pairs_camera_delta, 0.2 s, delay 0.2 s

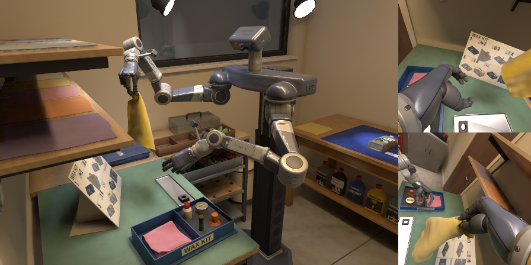R -284 -173 1223, 3 97 23, 0 23 -97, 0, tips 15 39 126, 25 50 126, 2 49 126, -10 43 56, -22 42 51. L -118 135 1183, -47 40 78, 72 -33 61, 44, tips 15 -17 124, 24 -76 126, 7 -76 125, -10 -40 66, -21 -39 60. Base. Camera 1576, -3 -94 -35

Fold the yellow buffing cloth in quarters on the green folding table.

R: position x=-8 y=-18 z=+6 rotation rx=-1.3 ry=-0.5 rz=+0.1 thumb thumb_x=+3 thumb_y=+27 thumb_z=-11 index index_x=-4 index_y=-12 index_z=-5 middle middle_x=+4 middle_y=-10 middle_z=-6 ring ring_x=+0 ring_y=+0 ring_z=+0 little little_x=+1 little_y=-1 little_z=+1 | L: position x=-21 y=-12 z=+28 rotation rx=+10.6 ry=+0.2 rz=+8.0 grip=+1 thumb thumb_x=+0 thumb_y=+0 thumb_z=+0 index index_x=+0 index_y=+0 index_z=+0 middle middle_x=+0 middle_y=+0 middle_z=+0 ring ring_x=+0 ring_y=+0 ring_z=+0 little little_x=+0 little_y=+0 little_z=+0 | base forward=+0 left=+0 turn_left=+0.0
